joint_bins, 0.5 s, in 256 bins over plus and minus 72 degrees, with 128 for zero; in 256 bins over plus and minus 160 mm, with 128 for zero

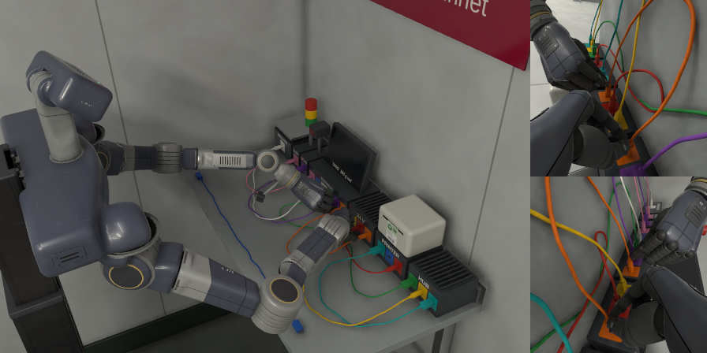R joints 29 68 -88 60 89 -26 -83, 707 -90 55, 71 -6 -70, 8 100 0, 0, tips 16 38 124, 17 52 125, 6 44 69, -10 41 61, -21 40 55. L joints 22 62 -73 54 87 -35 -95, 710 46 59, 72 -3 -69, 4 100 0, 0, tips 15 -40 124, 17 -52 125, 7 -44 68, -10 -41 61, -21 -40 55. Torso joints 568. Base. Camera -24 -1042 1091, 36 74 -57, 88 -47 -5

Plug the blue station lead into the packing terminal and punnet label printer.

145 122 126 166 52 116 210 12 128 124 128 128 135 128 128 127 131 128 128 131 128 126 131 159 121 114 172 71 127 196 13 128 135 129 127 119 128 128 128 133 128 129 131 128 127 130 128 128 128 128
